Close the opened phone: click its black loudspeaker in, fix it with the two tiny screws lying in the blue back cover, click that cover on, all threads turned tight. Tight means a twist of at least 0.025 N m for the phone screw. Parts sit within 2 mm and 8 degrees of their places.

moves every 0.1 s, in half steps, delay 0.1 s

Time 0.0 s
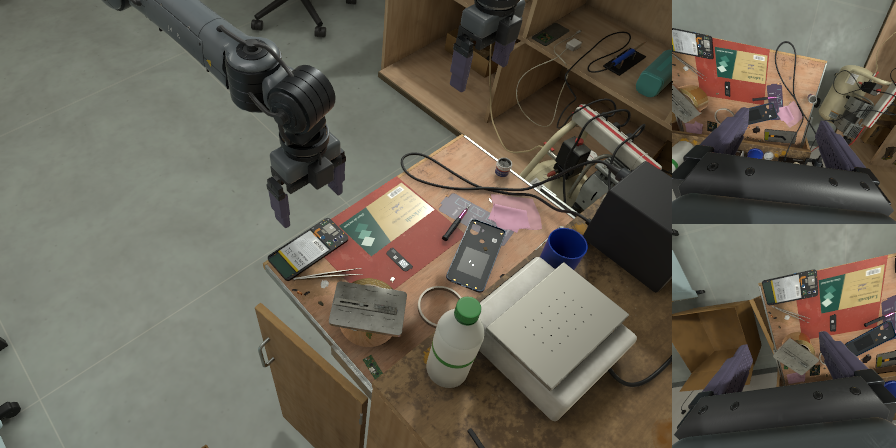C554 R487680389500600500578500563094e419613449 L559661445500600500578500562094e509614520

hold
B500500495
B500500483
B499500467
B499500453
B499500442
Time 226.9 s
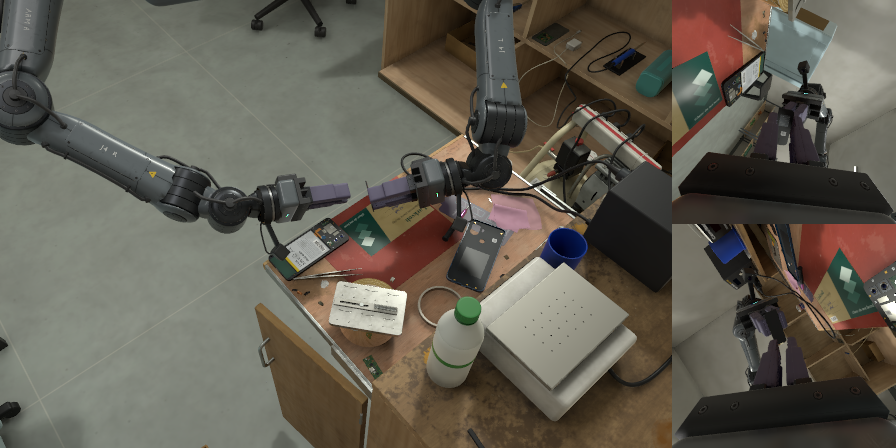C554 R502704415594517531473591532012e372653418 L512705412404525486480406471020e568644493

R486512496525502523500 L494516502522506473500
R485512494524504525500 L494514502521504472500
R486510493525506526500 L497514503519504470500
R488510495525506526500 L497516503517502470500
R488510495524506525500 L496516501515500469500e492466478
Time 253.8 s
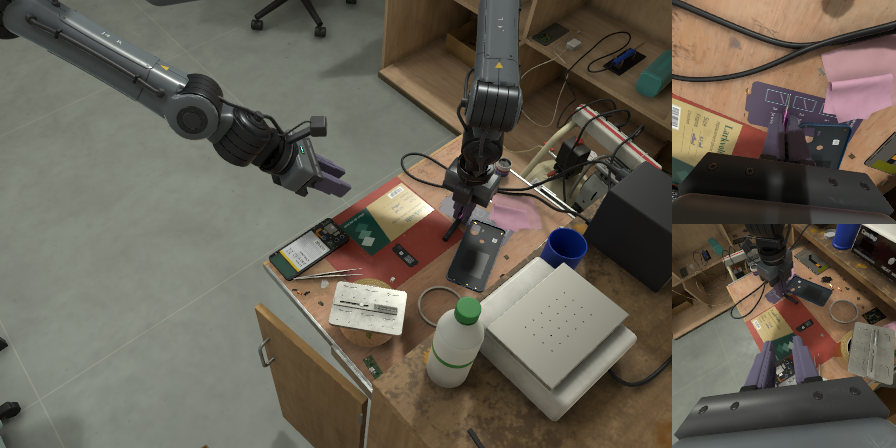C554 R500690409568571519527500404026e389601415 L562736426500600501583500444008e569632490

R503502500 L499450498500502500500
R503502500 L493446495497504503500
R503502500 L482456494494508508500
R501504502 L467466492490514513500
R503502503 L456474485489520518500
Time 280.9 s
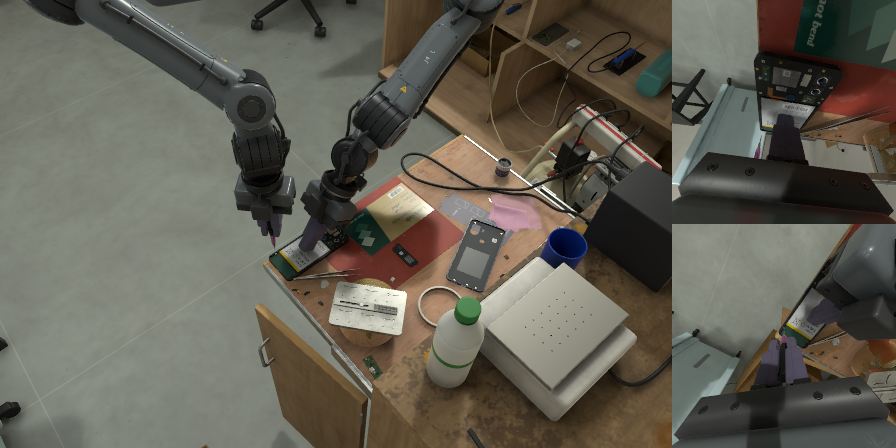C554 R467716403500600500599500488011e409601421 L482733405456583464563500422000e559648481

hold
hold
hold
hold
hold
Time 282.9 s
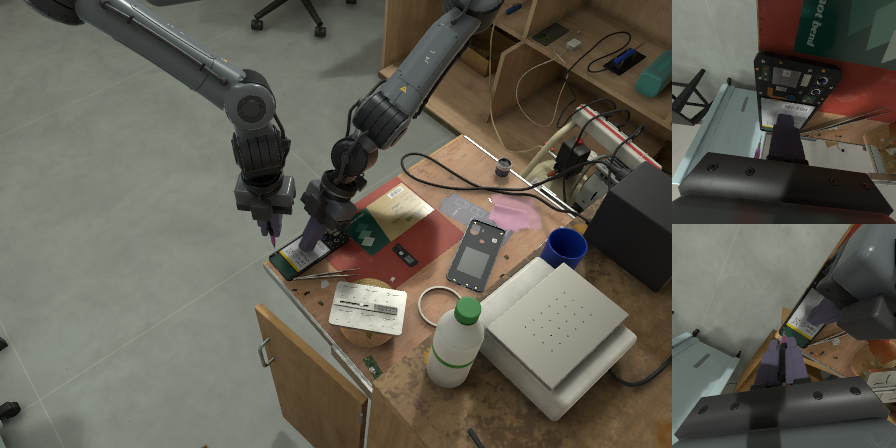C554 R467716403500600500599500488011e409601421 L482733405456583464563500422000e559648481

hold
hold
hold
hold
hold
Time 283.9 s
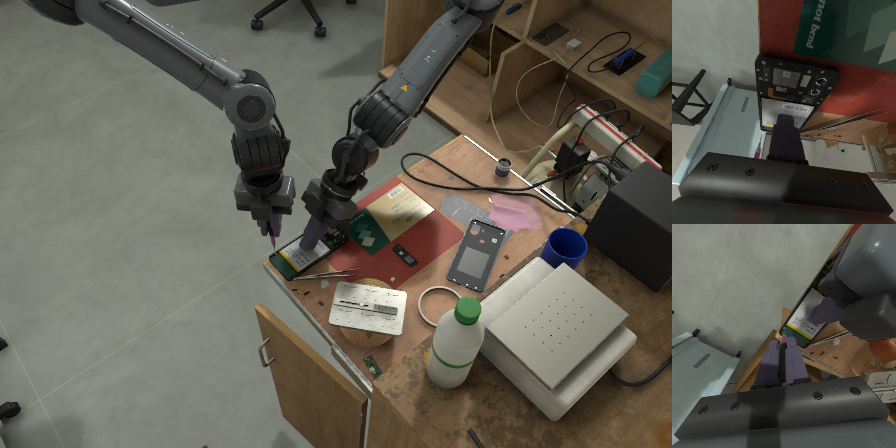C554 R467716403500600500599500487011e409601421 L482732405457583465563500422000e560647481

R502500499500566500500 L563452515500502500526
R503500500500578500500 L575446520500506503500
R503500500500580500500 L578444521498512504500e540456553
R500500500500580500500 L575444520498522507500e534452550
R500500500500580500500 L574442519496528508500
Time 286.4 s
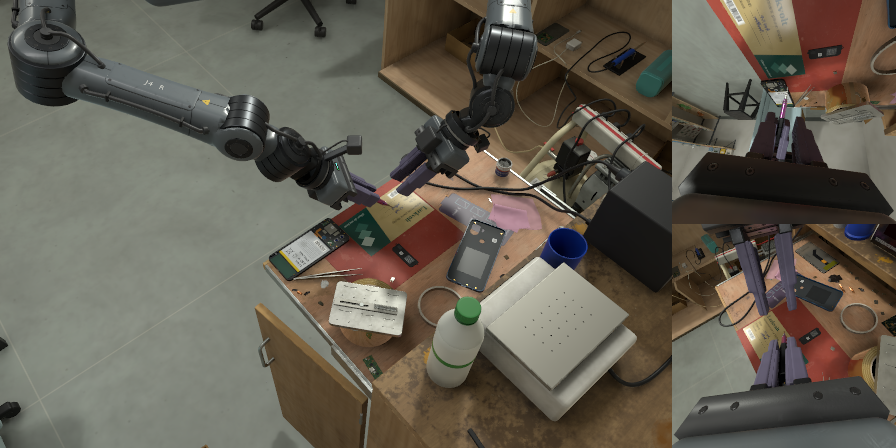C554 R514704413568571518526500403011e396629414 L525700416435574483526500403026e575626501

L476528494
L469534492
L472532492
L479526494
L486518496
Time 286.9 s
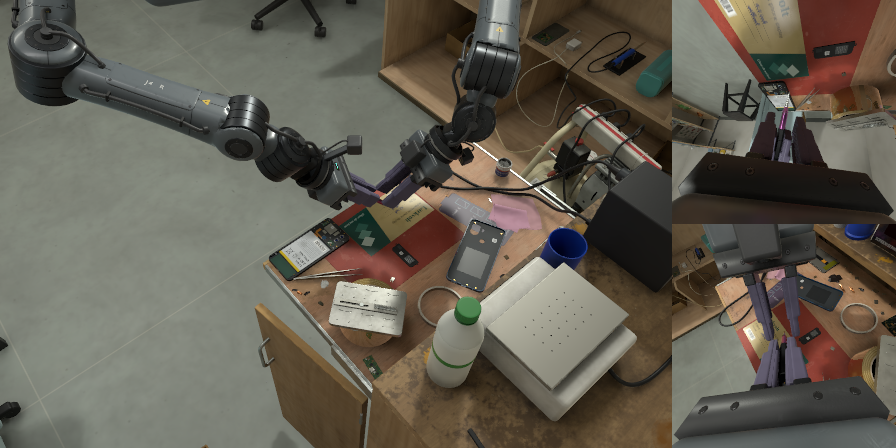C554 R514704413568571518526500403011e396629414 L519707414435574483526500403026e574630498

L493508498
L497502500
hold
L500500500500502500494
hold
hold
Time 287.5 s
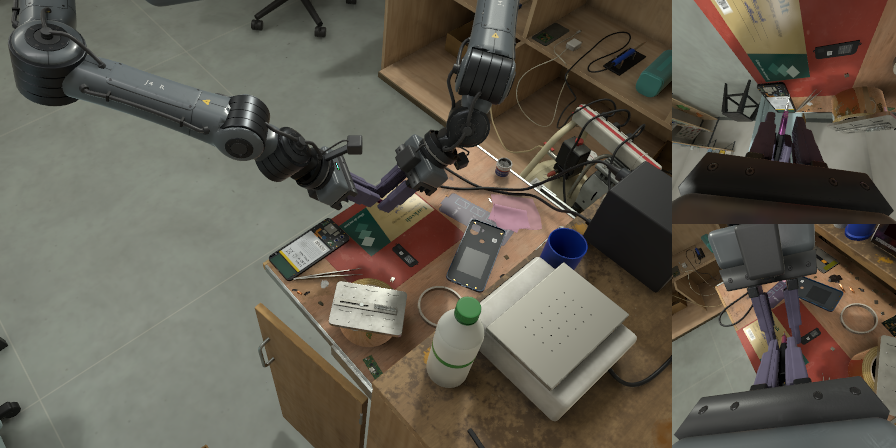C554 R514704413568571518526500403011e396629414 L517709414435574483525500403026e573631497

L500500500500500500494
hold
L500500500500500500495
hold
L500500500500498500497
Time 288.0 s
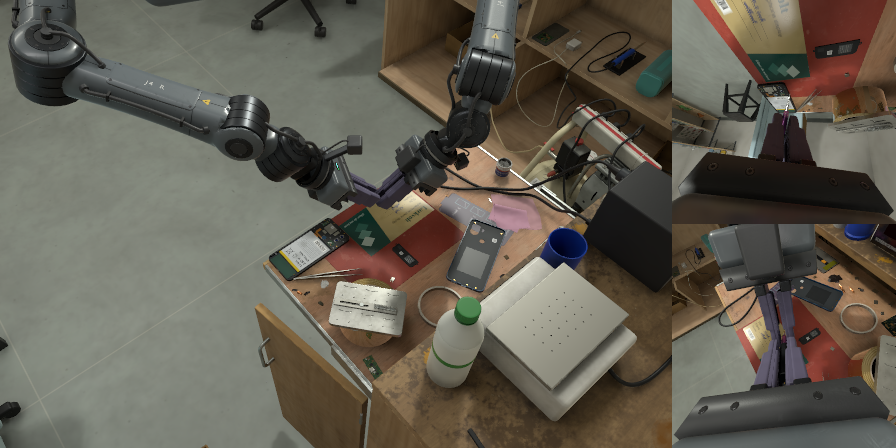C554 R514704413568571518526500403011e396629414 L517709414435574483525500403009e573631497

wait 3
L502500499500500500497
hold
L500500500
hold
R500500500500500500515
hold
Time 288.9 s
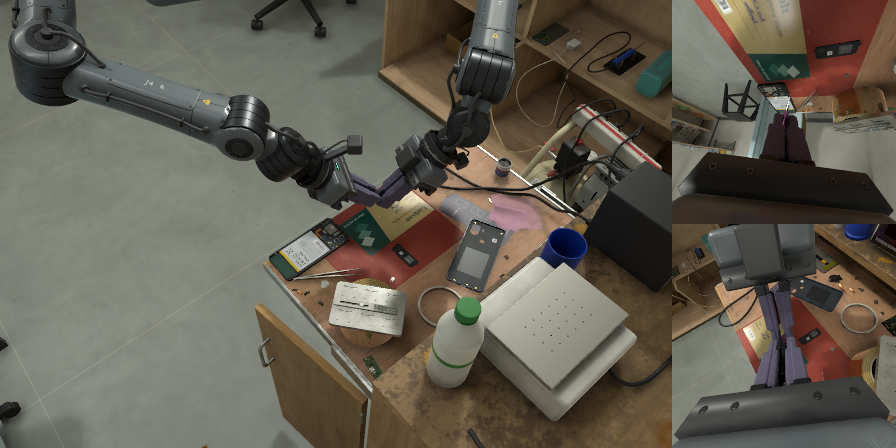C554 R514704413568571518526500403011e396629414 L517709414435574483526500403008e573631497

hold
hold
hold
hold
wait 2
R474472494
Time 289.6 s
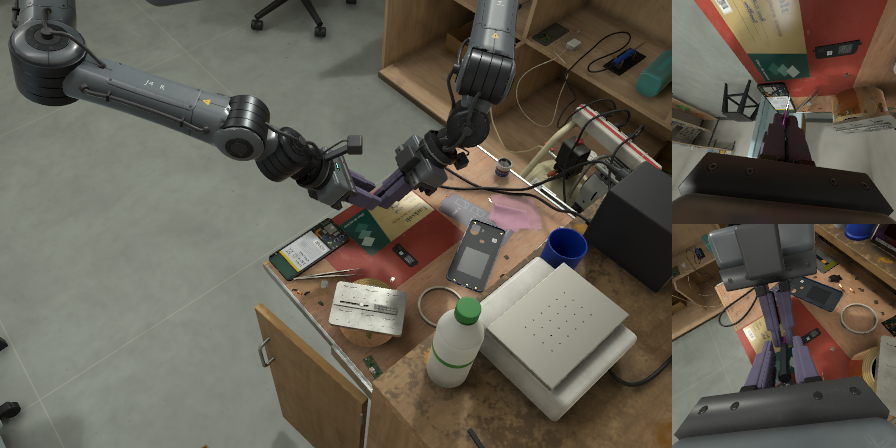C554 R514704413568571518526500403026e396629414 L517709414435574483526500403008e573631497

R449448486501500502486 L503500500
R445450481503506503500 L508506501502496496500
R456466485505512503500 L522512505507490489500e502490506
R471488491508520506500 L540518510511482485500e505488506
R481504493509528511500 L551522514514478480500
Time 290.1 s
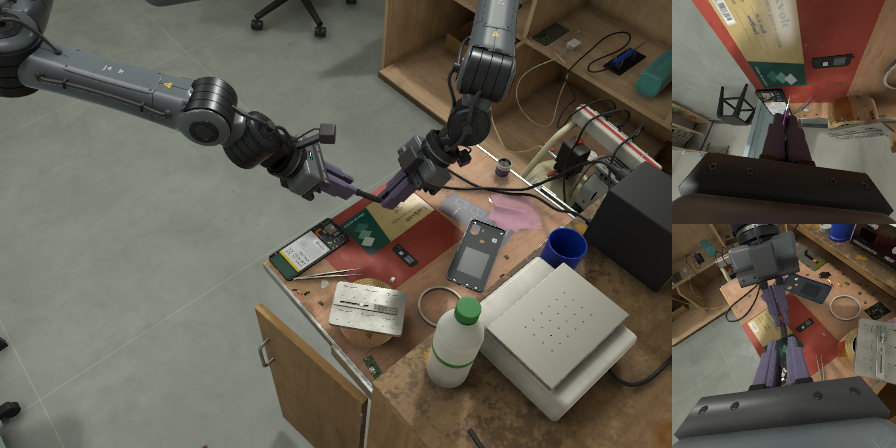C554 R502694409568572515519503402012e384623412 L521710414440578482531502405008e573630498

R486512493510532512500 L554526514516478479500
R486514493510532512500 L554526514516476479500
R484516493510532512500 L554526514516476479500
R484516493512532511500 L554524514516476479500
R486516493511532509500 L553524516516476479500
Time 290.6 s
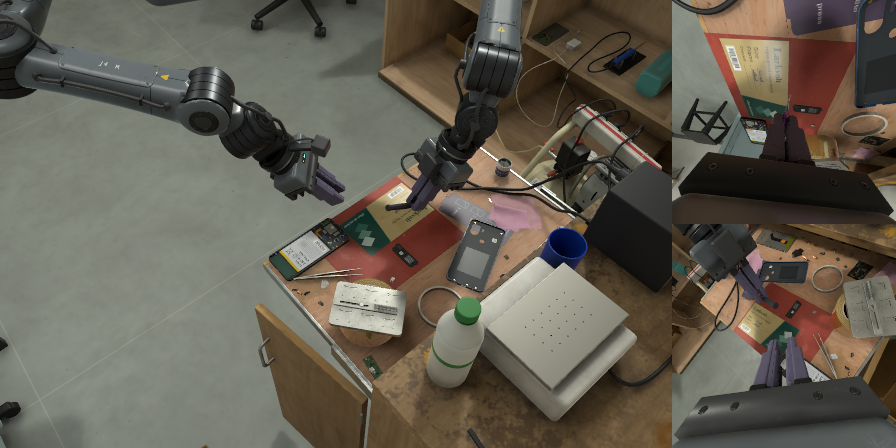C554 R498698408562578503488513402012e382624412 L536718418461591484553507415008e574629499

R485514494509532511500 L553524516515476477500
R483516496510532512500 L555524516515478477500
R485516494510532512500 L555524516516478479500
R486516493510532512500 L553522516517476477500e491494477
R484514493510532512500 L551522517516476479500
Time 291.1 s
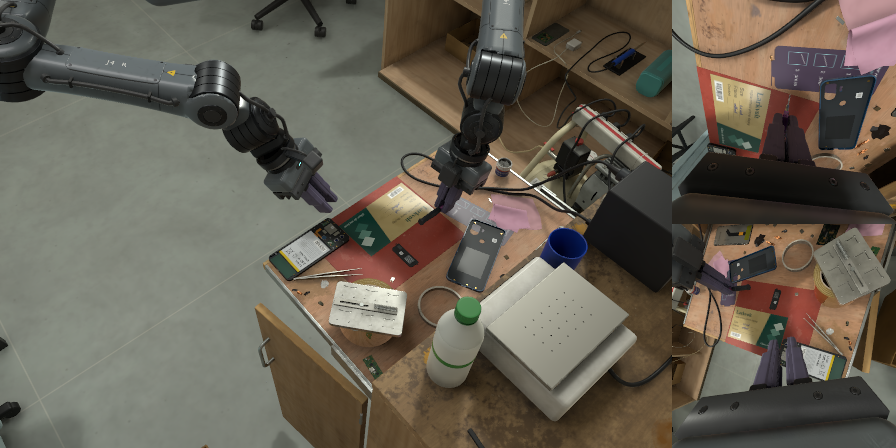C554 R494702406553584493457520412012e384625412 L551725423484598492572506431008e573629497

R482514494510532512500e517496501 L549524514514480480500
R483514496512532511500e518498503 L540530513513484484500
R483514496510532512500e518500503 L523534509507488489500
R483516496510532512500 L510536502
R482518497510532512500 L503530503
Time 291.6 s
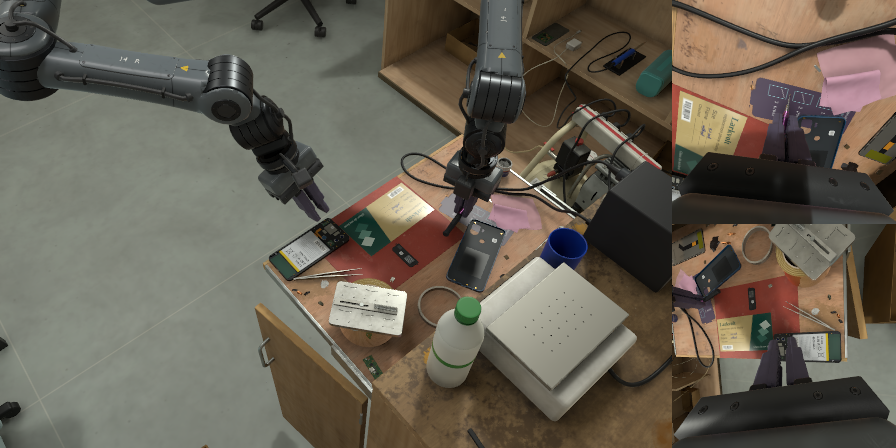C554 R489706404540591488430522432012e388625413 L561733426500600501582501443008e570630491

R483512496510532512500 L500518500
R483514496510532512500 L499510498500500500500
R483516496512532511500
R485516497512532511500
R483514499510532512500
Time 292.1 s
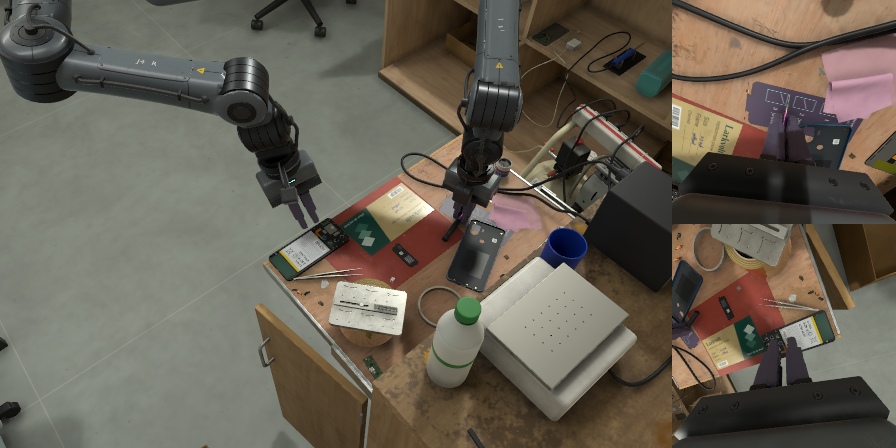C554 R484710403526596488410520460012e394627414 L561736426500600501582501443008e569632490

R483514499510532512500
R483514499510532512500
R483514499510532512500e526492506
R483514499510532512500e529482507
R483512496510532512500e528480508
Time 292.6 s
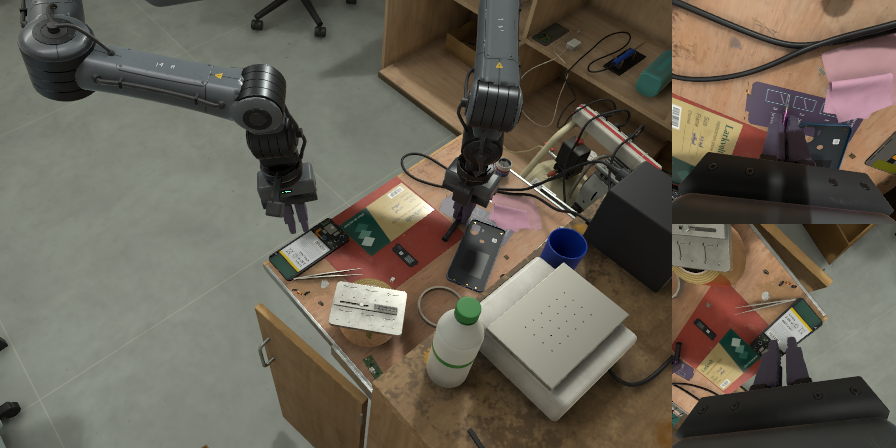C554 R479714403512599492401511492012e400628415 L561736426500600501582501443008e569633490

R485514497510532512500e527476511
R483514499510532512500e527478511
R484512500511530509500e522480507 Le498494494
R492506499505518506500e516486507
hold
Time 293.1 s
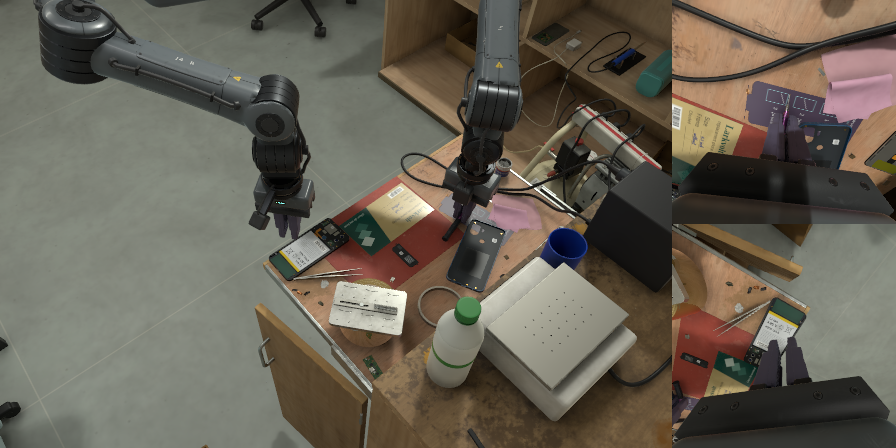C554 R475718403500600500402501522012e408623418 L561736426500600501582501443008e570632490

L501502502
R498500501500500500500
hold
hold
L500500500502500499509
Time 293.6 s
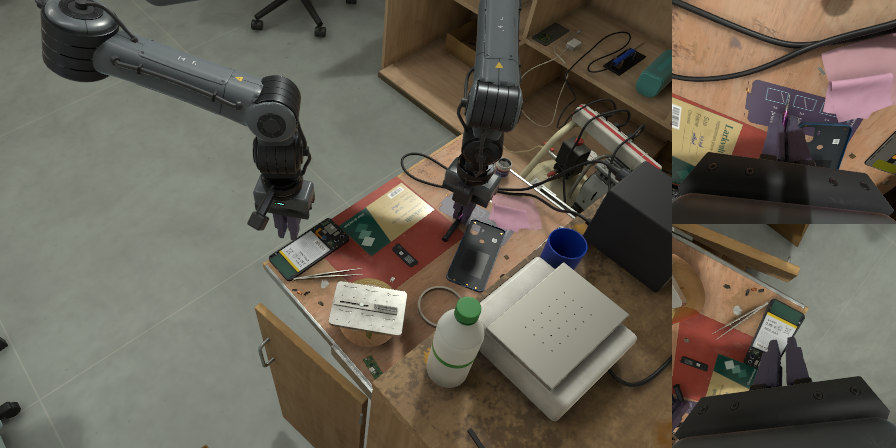C554 R475718403500600500403500523012e409622418 L561736426500600501582501443008e569632490

hold
L500500500500500500500
hold
hold
hold
hold
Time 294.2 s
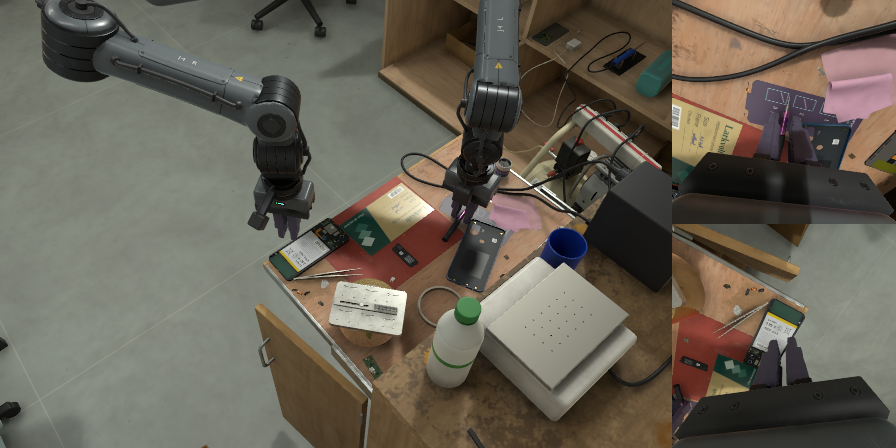C554 R475718403500600500403500522012e409622418 L562736426500600501582501443017e569632489

hold
R500500500500540500500e501494502 L500480500500502500500
R500500500500582500500e501494502 L497462497500504500515
R502500499500594500500e501498502 L494466492500514500500
R500500500502596499500e497502497 L487482490500524500500
R500498500502596499500e499496498 L480492486500530500500
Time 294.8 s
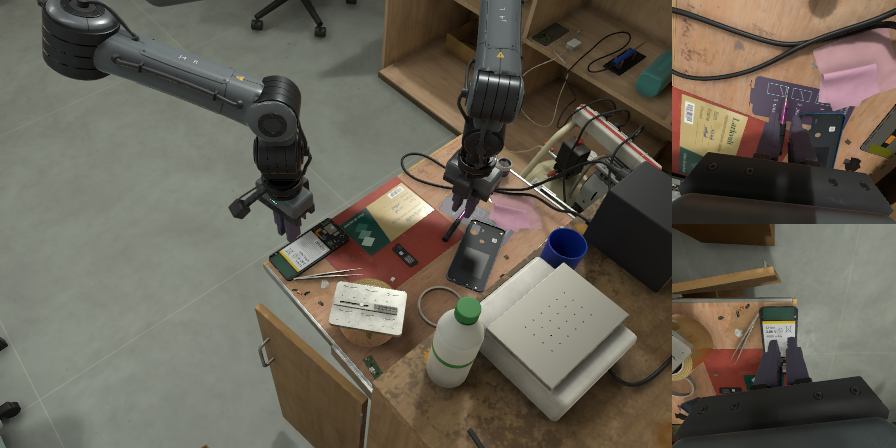C554 R475718403500600500431500572012e409621418 L561730425500600501578500437017e570629490

R500500500500596500500e500502500 L479496484500534500500
R500500500500594500500e500502497 L480494483500534500500
R500502500500594500500e500506497 L480496486500534500500
R500500500500596500500e498500501 L480498486500534500500
R498502501502592499500e497498497 L479498484500534500500
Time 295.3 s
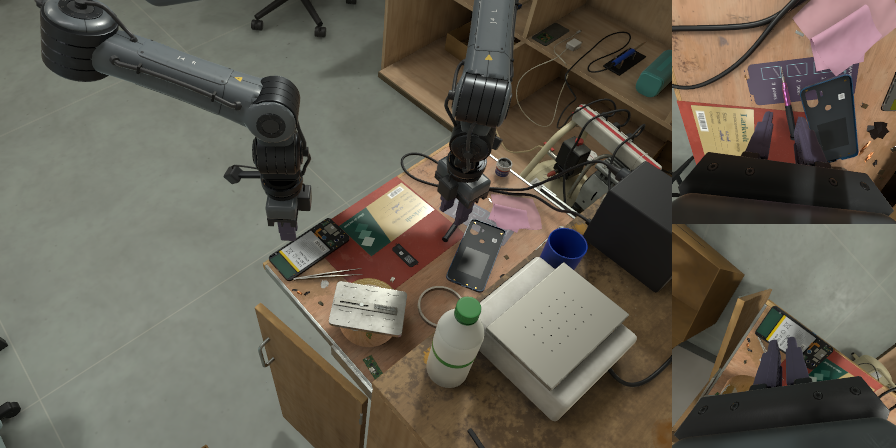C554 R475718402500600500516500599012e408622418 L555729421500600501554500416032e568628486

R493510498503568497500 L480494483500534500500
R486522493507542496500e481516493 L480496483500534500500
R484528493508530494500e475516489 L480498486500534500500
R484528493508528494500e467526492 L480496486500534500500
R485526494508528494500e467530492 L480496483500534500500
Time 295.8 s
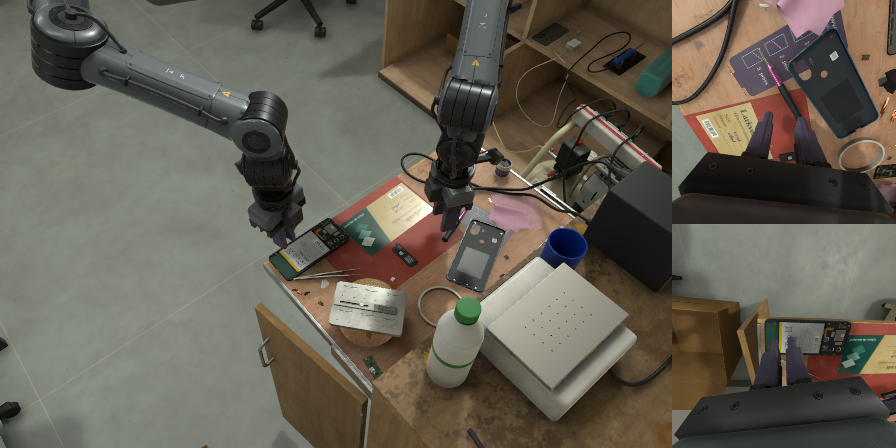C554 R472723401504600504563494578012e404624416 L549728417501600501523500403032e565626481

R485526494508528494500e469526492 L481498484500534500500
R488526495506522495500 L480498486500534500500
R493528498505514496500 L480500486500534500500
R497528500 L481502484500534500500
R500526500 L481502484500534500500
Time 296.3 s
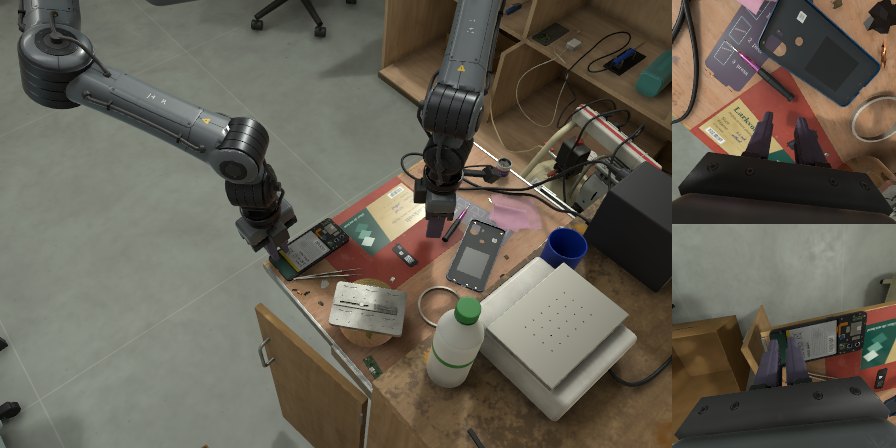C554 R469730400510599509577487563012e398631415 L544727412501600500490501401032e561625476

R502514499 L481502484500534500500
R500504500 L480502483500534500500
L479502484500534500500
L479502484498534501500
L481502484500534500500
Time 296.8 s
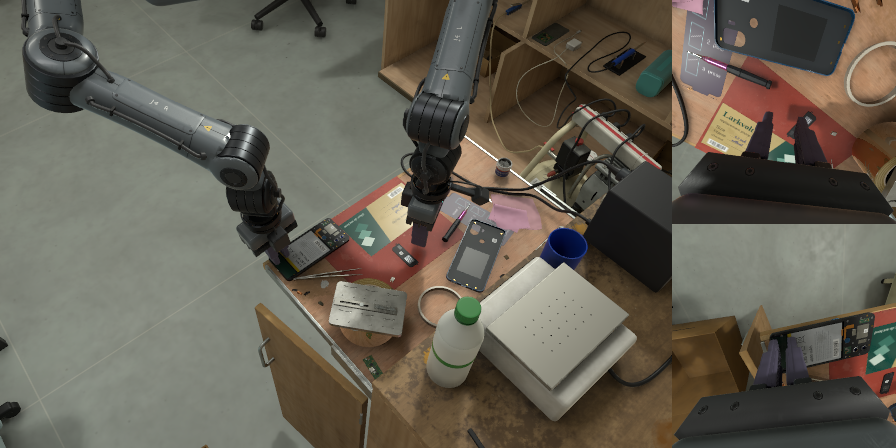C554 R469733400510599508577487563012e398634415 L538728408501600500457501410032e557624470

L481502484500534500500
L479502484500534500500
L480504486500534500500
L481504484500534500500
L483502486500530500500
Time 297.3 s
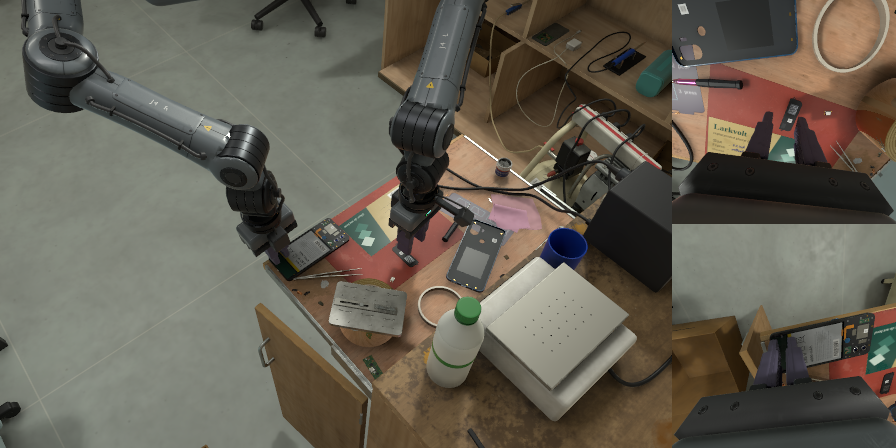C554 R469733400510599508577487563012e398634415 L532729403501600500430501429032e552624466

L487500490500518500500
L497500497500506500500
hold
hold
hold
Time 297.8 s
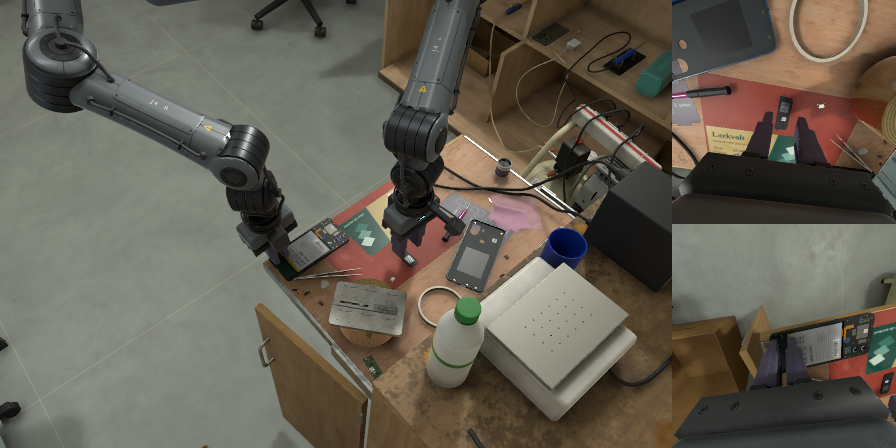C554 R469733400510599508577487563012e398634415 L531729402501600500422501437032e549623463

hold
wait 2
R500504500500500500496
R500510500
R500510500
R500506500
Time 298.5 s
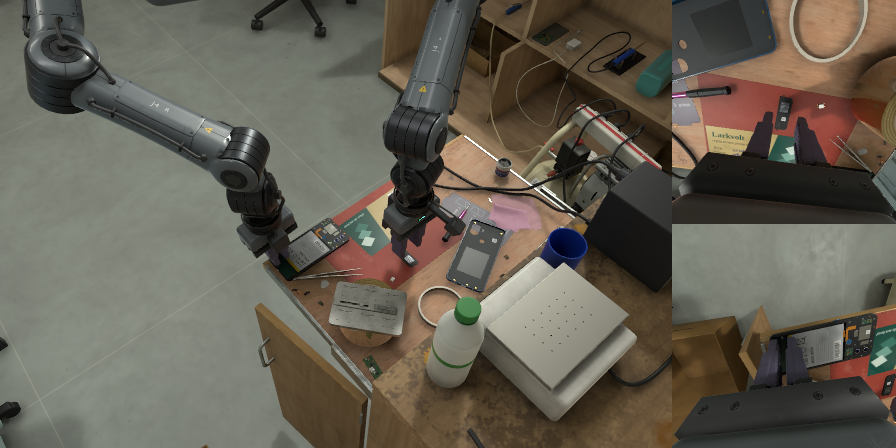C554 R469734400510599509577487563012e398634416 L531729402501600500422501437032e549623464

hold
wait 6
R502500499
hold
hold
hold
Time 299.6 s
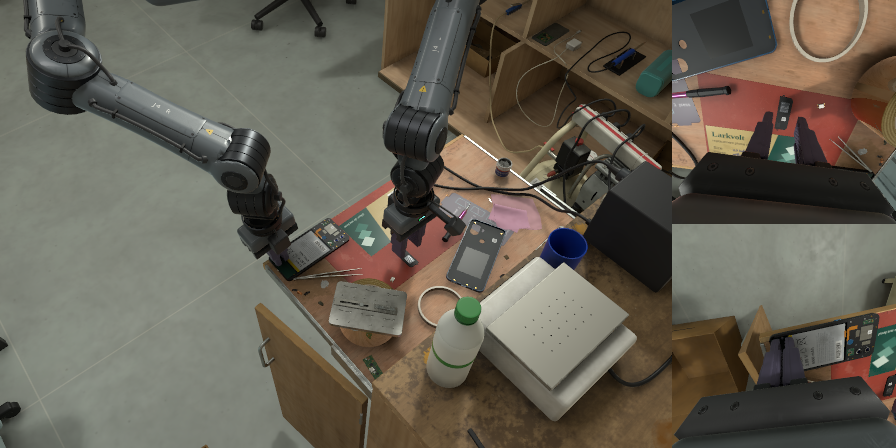C554 R469735400510599508577487563007e399635416 L531729402501600500422501437032e549623464

hold
R500500500502500499500
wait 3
R500500503
hold
hold
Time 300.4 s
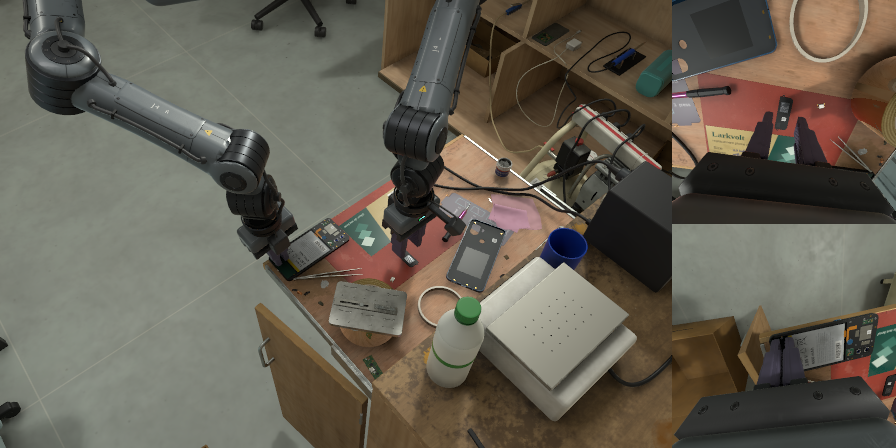C554 R469735400511599509576486563007e398635416 L531729402501600500422501437032e549623464

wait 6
R502500499499502498500
hold
R500500500500500500500
hold
R500500500 L500500500
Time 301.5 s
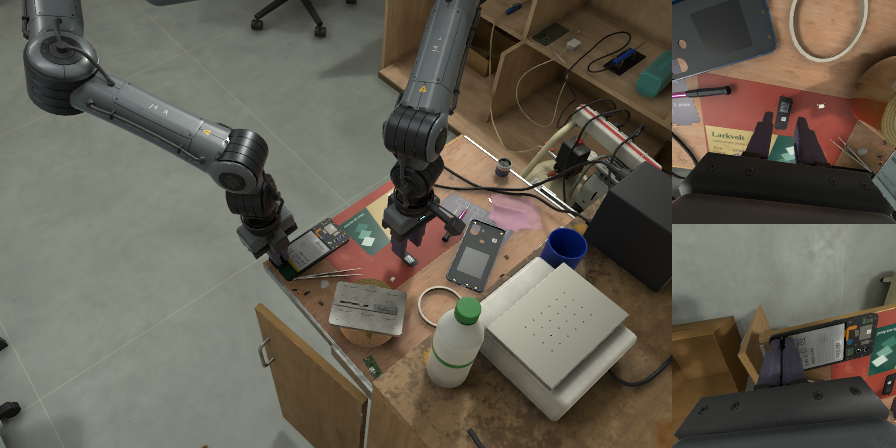C554 R469735400511599509577486562007e398635416 L530729402501600500422501437032e549623464

hold
R498500501
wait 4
R502500499
hold
hold
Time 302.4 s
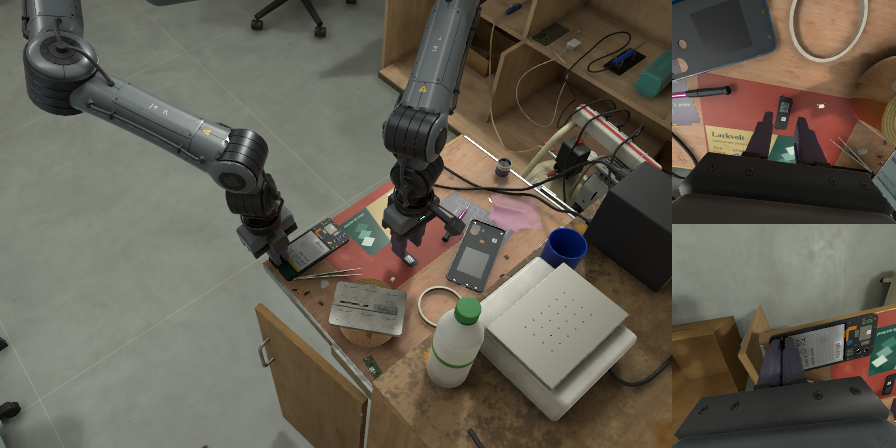C554 R469735400511599509577486562007e398635416 L530729402501600500422501437032e549623464

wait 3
R500500500497500500500
hold
R498500501500500500500
hold
R500500500
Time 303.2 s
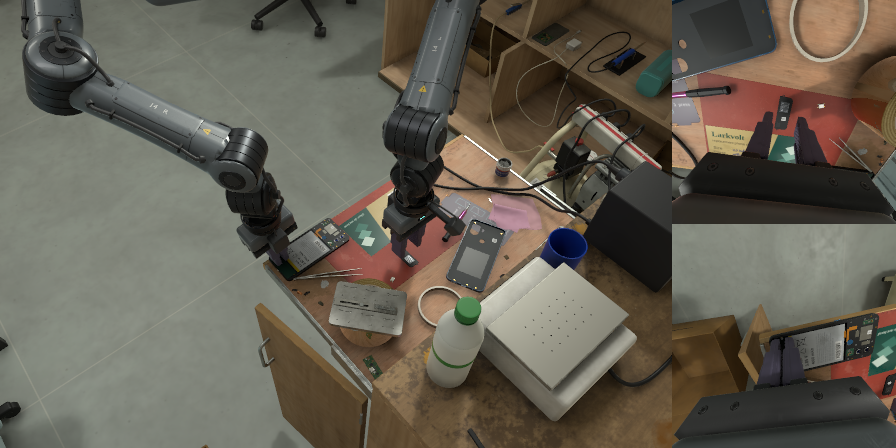C554 R469735400511599508577486563007e397635415 L530729402501600500422501437032e549623464

R500500500501500502500
R500500500501500504500
hold
hold
hold
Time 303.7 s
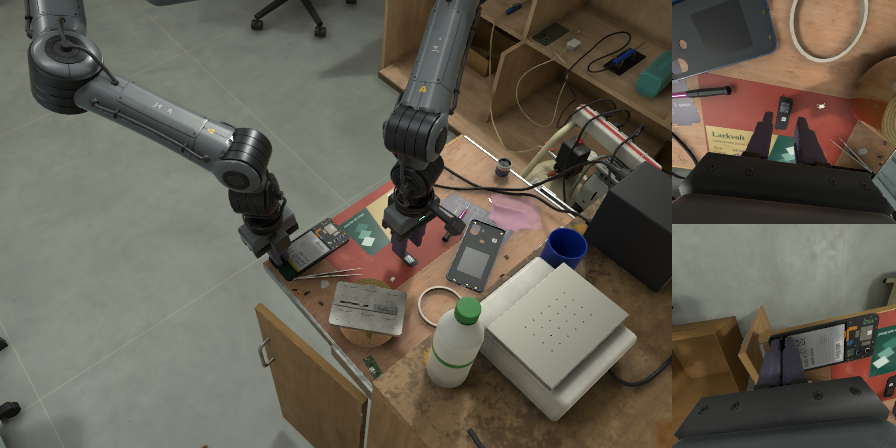C554 R469735400510599508577487563007e399635416 L531729402501600500422501437032e549623464

hold
hold
hold
R500502500
hold
R500502500
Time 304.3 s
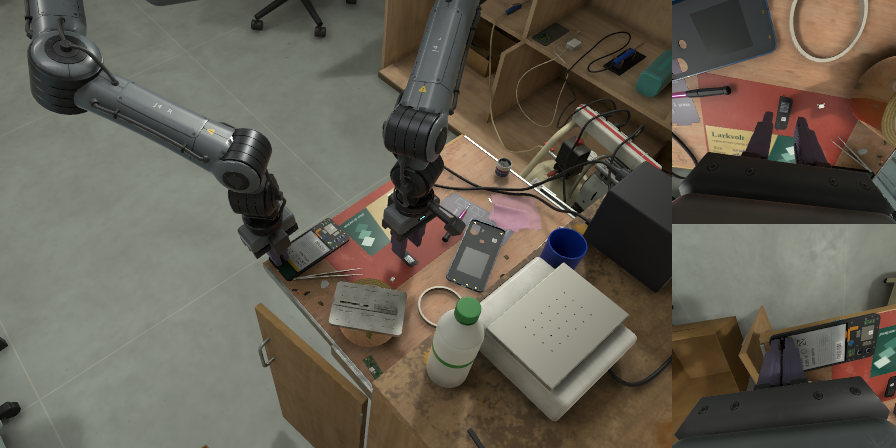C554 R469735400510599508577487562007e399635416 L530729402501600500422501437032e549623464

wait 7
R500502500
hold
hold
hold
hold
hold
hold
R500498500498500501500
hold
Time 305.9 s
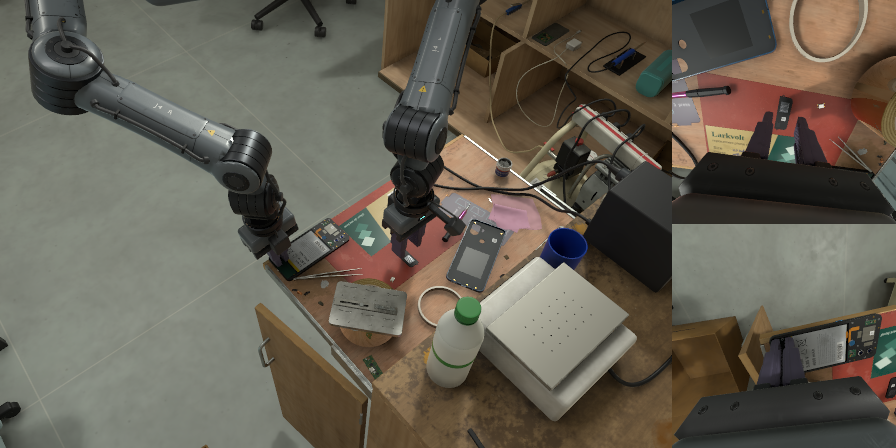C554 R469736400510599508577487562007e399635416 L530729402501600500422501437032e549623464

hold
hold
R498500501502500499500
hold
R500500500502500499500
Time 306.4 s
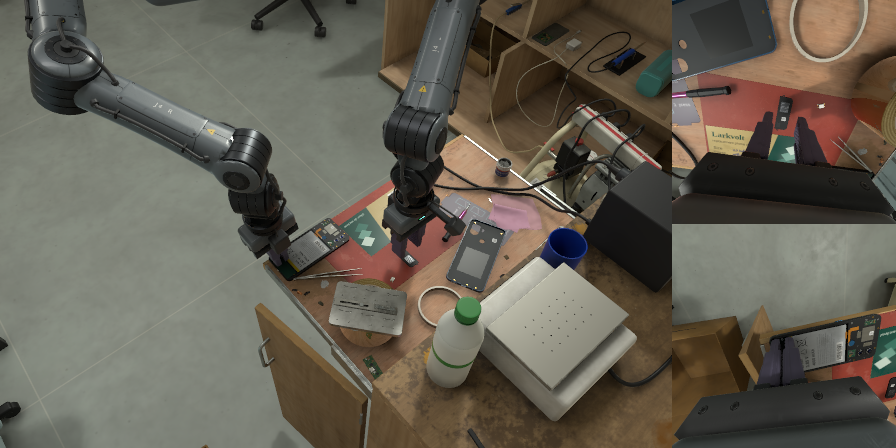C554 R469735400510599508577488563007e399635416 L530729402501600500422501437032e549623464

hold
hold
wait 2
R500500500497500500500
hold
hold
